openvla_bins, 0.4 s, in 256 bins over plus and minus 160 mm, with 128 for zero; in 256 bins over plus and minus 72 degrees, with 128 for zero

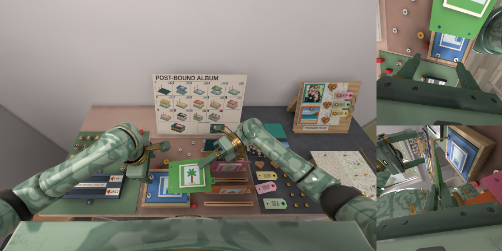R 49 140 542, -81 58 0, 29 41 86, 9. L -131 147 537, 10 52 85, 1 85 -53, 78. Base. Head 0 54. Camera 1472, 0 -58 -81

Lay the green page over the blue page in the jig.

128 128 128 128 128 128 0 189 135 111 137 140 119 218 128 128 128 128 128
